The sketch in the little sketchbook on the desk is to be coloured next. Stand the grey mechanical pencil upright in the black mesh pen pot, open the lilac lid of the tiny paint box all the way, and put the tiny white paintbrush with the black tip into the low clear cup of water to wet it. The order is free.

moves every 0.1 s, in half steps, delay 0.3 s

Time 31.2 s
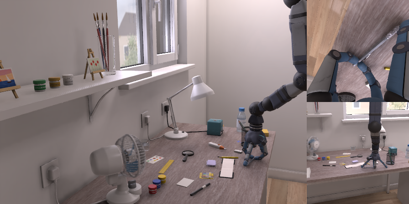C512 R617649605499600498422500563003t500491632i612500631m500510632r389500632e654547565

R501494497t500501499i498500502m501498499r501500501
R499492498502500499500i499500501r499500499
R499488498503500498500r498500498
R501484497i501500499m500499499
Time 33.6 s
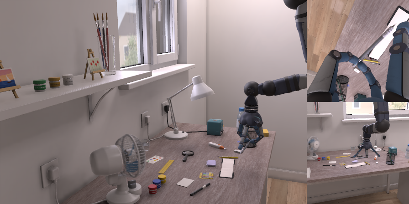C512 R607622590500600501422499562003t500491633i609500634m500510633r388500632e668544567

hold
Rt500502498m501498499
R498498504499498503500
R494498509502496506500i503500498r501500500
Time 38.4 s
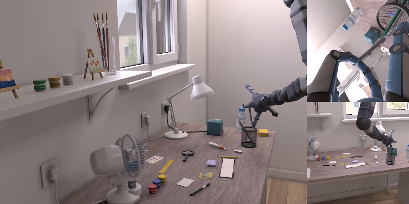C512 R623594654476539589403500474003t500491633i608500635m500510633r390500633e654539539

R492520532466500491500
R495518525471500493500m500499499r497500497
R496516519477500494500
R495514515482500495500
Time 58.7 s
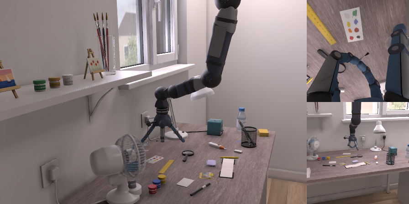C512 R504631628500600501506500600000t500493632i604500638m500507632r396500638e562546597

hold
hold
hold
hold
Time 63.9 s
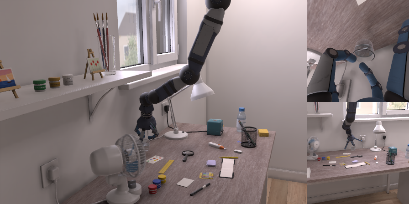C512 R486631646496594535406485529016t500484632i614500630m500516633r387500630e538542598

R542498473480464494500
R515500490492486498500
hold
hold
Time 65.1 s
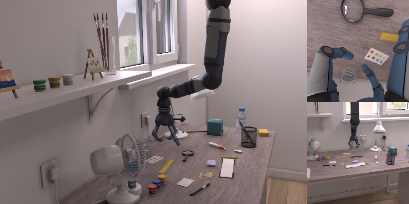C512 R511630629500600500421500439036t500474633i614500630m500526633r387500631e562548594

R527502480500412500500m500501500
R526504481500412500500
R524504482500412500500
R524502482500414500500
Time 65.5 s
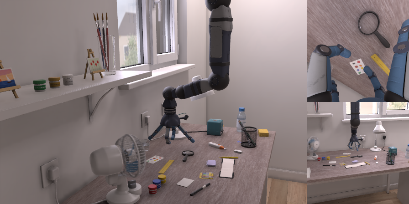C512 R518631624500600500476500403049t500467634i614500630m500532633r387500631e569548589

R519502485498428501500
R515502490500446500500
R508500495500470500500
hold
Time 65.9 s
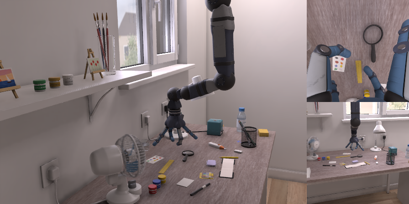C512 R523631620500600500540500408049t500467634i614500630m500533633r387500631e575548585

hold
R500500500500500500500
hold
Ri504500496
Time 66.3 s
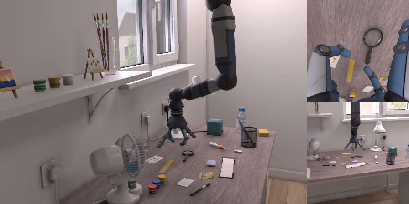C512 R525632619500600499557499418049t500467634i614500630m500533633r387500631e577547584

Ri494500505r508500506
Ri483500513r510500508
Ri485500511r516500511
Ri481500512r519500511
Ri485500508r519500510
Rr516500507
Ri492500503r511500504
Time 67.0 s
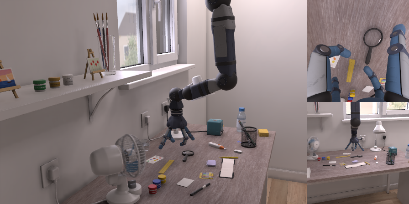C512 R525632619500600499557499418049t500467634i600500640m500533633r399500640e577547584

Ri492500503r508500502
Ri492500503r508500502
Ri492500502r508500501
Rr508500501
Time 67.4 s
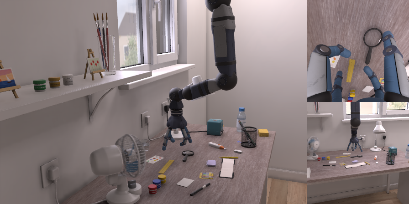C512 R525632619500600499557499418049t500467634i585500649m500533633r419500650e577547584

Ri496500500r507500501
Ri494500500r507500500
Ri493500501r507500500 B499497506
Ri492500500r506500500 B498492516
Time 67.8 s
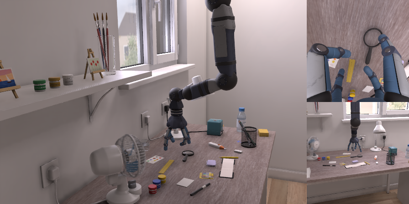C512 R525632619500600499557499418049t500468634i575500652m500533633r430500652e577547584

Ri492500500r506500499 B497487528
Ri493500500r506500499 B496482539
R500500500i493500499r506500499 B496478549
Ri493500499r506500498 B495474558
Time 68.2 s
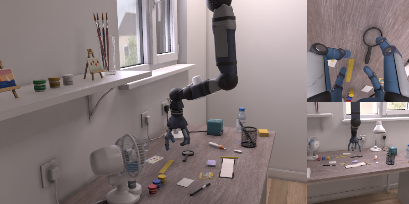C512 R525632618500600499558499419049t500467634i567500652m500533633r438500652e579547584

Ri493500499r506500498 B495471565
Ri493500498r506500498 B494468570
Ri494500498r507500498 B494466574
Ri494500498r507500497 B494465576
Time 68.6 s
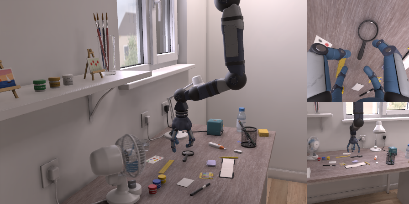C512 R531632611501600500570499428049t500467634i557500651m500533633r446500651e589547585

Ri494500498 B494465576
Ri494500497 B494466575
B494468572
B495470566
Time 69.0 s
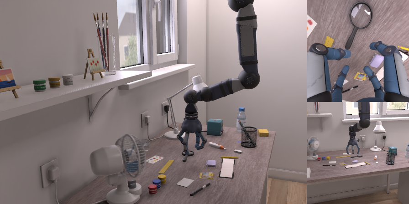C512 R543632601501600500584499446049t500467634i549500649m500533633r454500648e604547588

B495473559
B495477552
B496481543
B497485532
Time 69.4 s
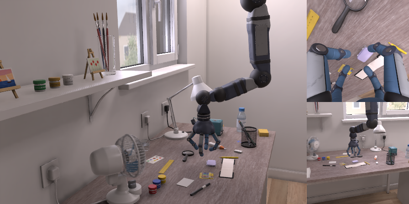C512 R556632594501600500594499465049t500467634i543500646m500533633r457500646e618547595

B498490521
B499496509
hold
hold
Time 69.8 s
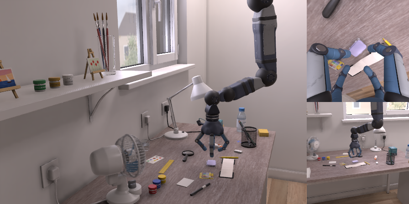C512 R564632591501600500598499478049t500467634i543500646m500533633r457500646e626547601

hold
hold
R500510500503500515500
R497522499507500529500
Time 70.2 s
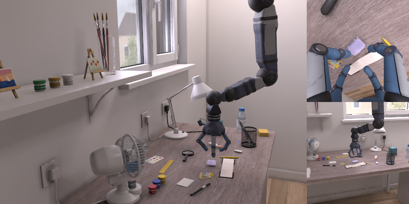C512 R565632591501600500598499480049t500467634i543500646m500533633r457500646e627547602

R501530502508500538500
R495530503510498544500
R502528506510498537500
R498524504506500527500
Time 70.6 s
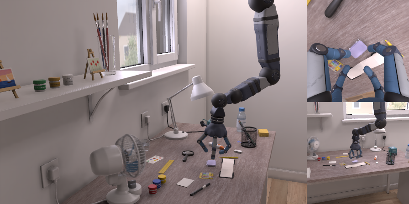C512 R564635591487599503597514480049t500467634i543500646m500533633r457500646e631547604

R498522501503500515500
R500520500501500509500
R500518500
R501518502
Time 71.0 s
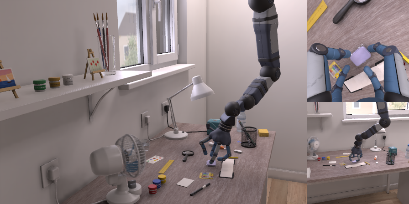C512 R563641592464593508591537482049t500467634i543500646m500533633r457500646e634545612

R500512500
hold
hold
hold
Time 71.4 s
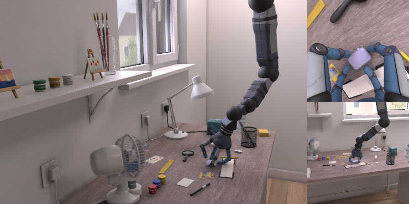C512 R563644592461592508590540482049t500467634i543500646m500532633r457500646e632546612

hold
R500504500
R500506500
R500506500
R501506502
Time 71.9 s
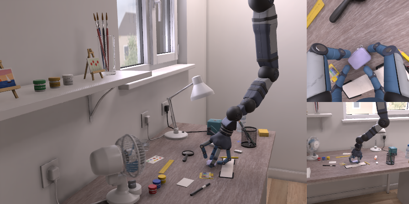C512 R563644592461592508590539482049t500467634i543500646m500532633r457500646e632546612

R501508502
hold
R500500500500500500500i500500501
Ri500499501r500500501
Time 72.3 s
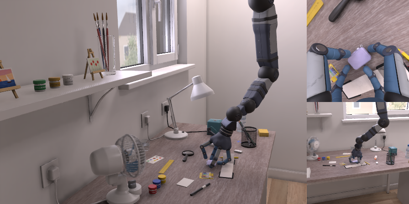C512 R563645592462592508590539482048t500467634i543500646m499531632r457500646e632546612

hold
hold
hold
Rr500500499
Ri500501499
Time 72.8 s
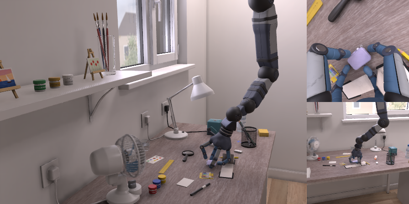C512 R563645592462592508590539481048t500467634i543499647m500531633r457500647e632546611

R499500503
R497500502502498499500
R497500502501498497500
hold
R500500500499500498500i500500501r500500501
R499500498
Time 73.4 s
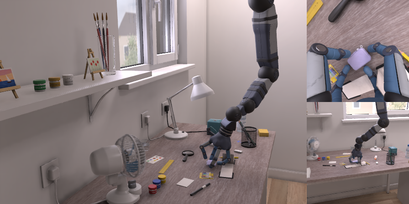C512 R563645592463592508591538482049t500467634i543500646m500532633r457500646e632546611

hold
hold
R497498499499500491500i499499500
R496496501496502483500i499499499r500500499
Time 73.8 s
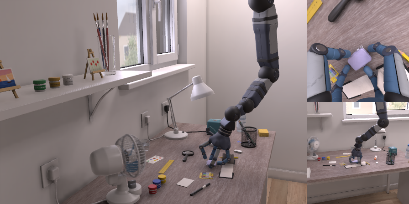C512 R562645592464593507591537482049t500467634i543500647m500532633r457500647e632546610

R494496499494502480500
R498498501497500481500
R497500499498498487500i501500500
R500500500r500500501
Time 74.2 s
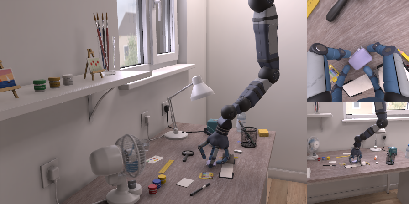C512 R562645592471596506594529481049t500467634i542500646m500532633r457500646e631546608

R500500500499500498500
hold
hold
R503500501501500504500
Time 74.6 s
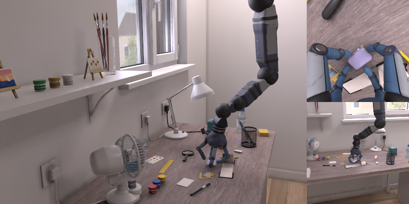C512 R562645592479598504596521481049t500467634i543499646m500532633r457500647e629547605

R503502501502500511500
R503502501503500515500
R500502500504500517500
R498500501503500512500
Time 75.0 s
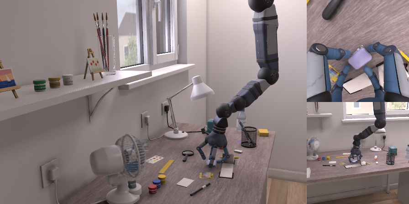C512 R562645592477597504595523481049t500467634i543499646m500532633r457500647e630547605

R492500503
R489500502
R489500502
R489500502499500503500
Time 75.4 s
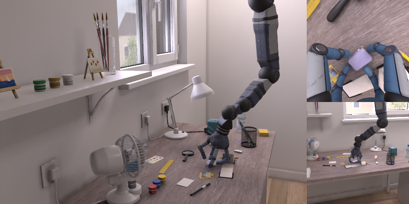C512 R562645592468594506593533482049t500467634i543499646m500532633r457500647e632546608

R491502501501500504500
R496502501502500506500
R496500501502500511500
R501500502503500508500
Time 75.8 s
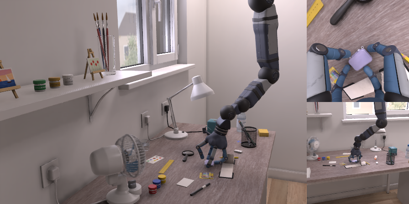C512 R559645593466594506592534482049t500467634i543499646m500532633r457500647e631547607

R501500502502500506500
R500500500501500504500
hold
hold
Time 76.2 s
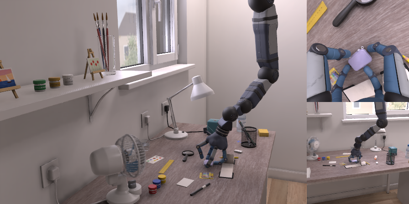C512 R559645593461592508590540482049t500467634i543499646m500533633r457500647e631546608

hold
Ri492501500r508500500
hold
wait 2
Ri495500500r505500499
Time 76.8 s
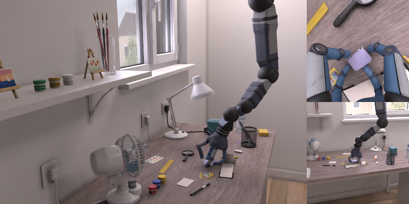C512 R559645593460591508590541482049t500467634i541500646m500533633r459500647e631546609

Ri493499500r507500498
Ri491499500r508500497
Ri490499499r509501496
Ri488500498r510501496
Ri488501496r511500497
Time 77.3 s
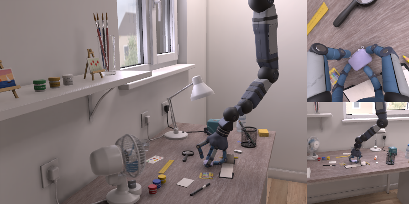C512 R559645593460591508590541482049t500467634i537500647m500533633r463500647e631546609

hold
hold
Ri499502498m500492503r502499501
Ri498502497r504499501
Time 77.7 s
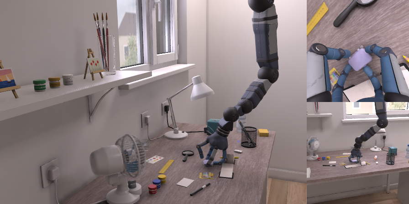C512 R559645593460591508590541482049t500467634i536499648m500533633r464501646e631546609

Ri497502497m500485492r506499501
Ri496502497m500485491r508501499
Ri494502499r510503498
Ri492502500r510505496
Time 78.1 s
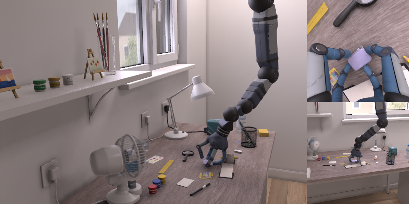C512 R559645593460591508590541482046t500467634i537500646m500529636r462499647e631546609

Ri490502501r509507496
Ri491502502r508508496
Ri490502501r508509496
hold
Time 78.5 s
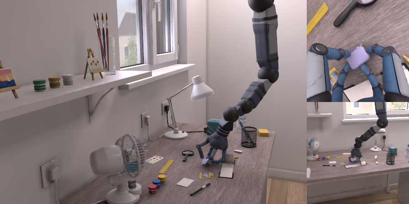C512 R559645593460591508589541482036t500467634i537500646m500519629r464498648e631546609

Ri498500497r501496500
Ri503500497r503490500
R497502499i505501497r505487500
Ri497501497m500496498r509493500
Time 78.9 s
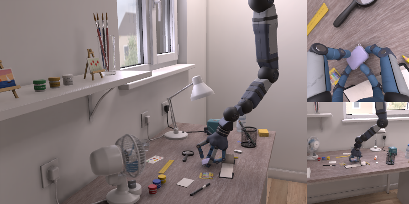C512 R559645593460591508589541482033t500467634i536500649m501517628r463505646e631546609

Ri486500499r510501501
Ri485499499r507505501
Rm500496497r507505500
Ri489499498m500495496r510503498
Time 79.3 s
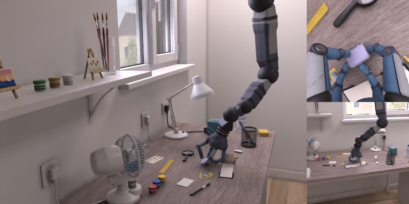C512 R558645593460591508590541482030t500467634i540500646m500514627r466492647e631546609

Rm500496496r512501497
hold
hold
hold
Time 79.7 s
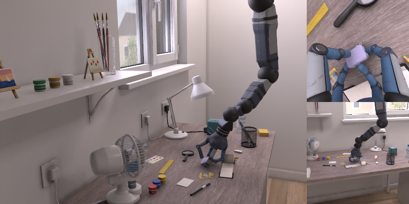C512 R558645593460591508590541482026t500467634i536500648m500509624r464496650e631546609

hold
R502498499
R503494498499500496500
R507490496498500489500
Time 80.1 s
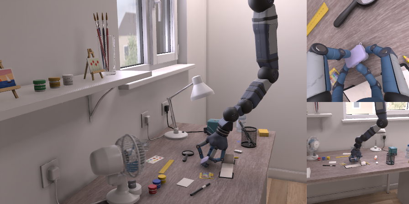C512 R558645593460591508590541482024t500467634i537500648m500507621r464496650e631546609

R509488496496500483500
R513488498497500481500
R515490497496500479500
R517496496496500479500
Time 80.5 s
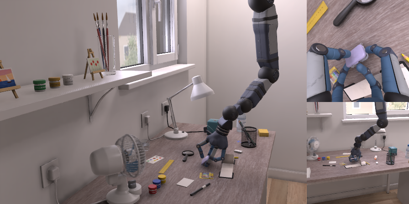C512 R559644592463593507591537482024t500467634i537500648m500507621r464496650e631546609

R515498497497500481500
R511498498497500485500
R506498498498500489500
R504500499
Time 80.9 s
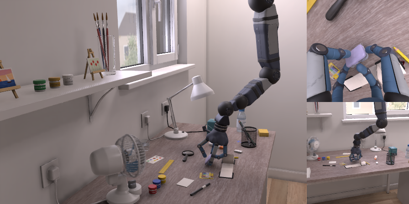C512 R563642592478597504596522481024t500467634i537500648m500507621r464496650e632546606

hold
hold
hold
Rt500488506m500492500
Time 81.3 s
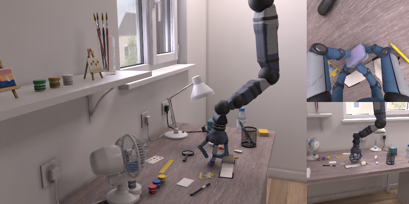C512 R565642591486599503597515481024t500467634i537500648m500507621r464496650e630547604

Rt500492505m500503506
Rt500482504m500514510
Rt500478502m500514510
Rt500480502m500513509
Rt500486502m500509507
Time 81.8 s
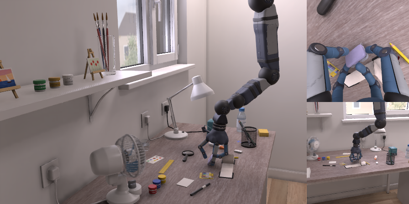C512 R565642591486599503597514481029t500459638i537500648m500504623r464496650e630547604

Rt500490502m500507506
Rt500490501m500506505
Rt500490501m500505505
hold
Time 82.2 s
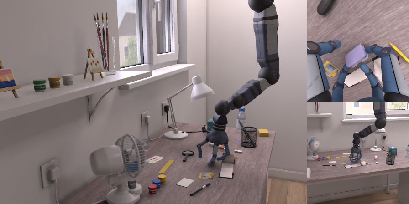C512 R565642591486599503597514481069t500436641i537500648m500521635r464496650e630547604

hold
hold
R494504499497500492500
R491508501497500485500
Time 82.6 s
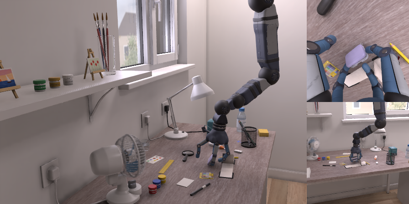C512 R565642591486599503597514481088t500424643i537500648m500528641r464496650e630547604

R487506502496500483500
R494508502496500483500
R494510502497500488500
R496510501497500492500
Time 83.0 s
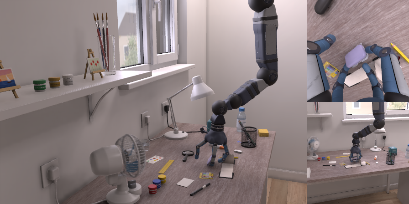C512 R564643591491600502598509481089t500423643i537500648m500528642r464496650e627547603

R498506501499502496500
Rt500490499m500506504
hold
Rt500490499m500506504
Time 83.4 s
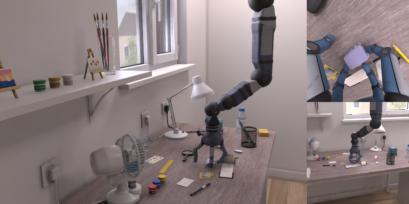C512 R563645591501600499598499481089t500423643i537500648m500528642r464496650e620548601

Rt500491498i505500500r495500500
Rt500491498i509500500r491500500
Rt500491497i511500500r488500500
Rt500491497i505500500r487500500
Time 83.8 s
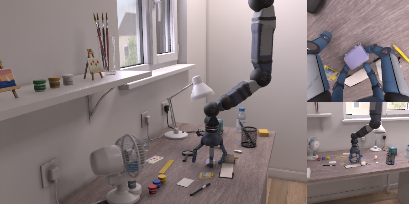C512 R563645591501600499598498480105t500413642i537500648m500534646r464497650e619548600

Rt500491496i498500500r491500501
Rt500491496i495500500r497500502
Rt500491495r506500502
Rt500492494i497500500r511499501
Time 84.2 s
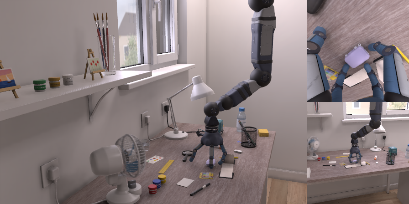C512 R563645591501600499598498480118t500401639i546500648m500535647r455497649e619548600

Rr514499500
R502502503502500499500t500498498r518498498
R502504503t500499499r518498496
Rr509499496
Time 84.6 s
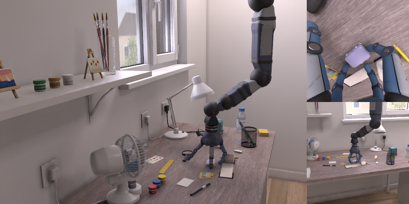C512 R563644591501600499598499480130t500389632i542500648m500535647r455497651e620548600

Rr500500497
Ri495500499r491502498
Ri493500499r487503500
R500498500498500497500i492500499r482504501
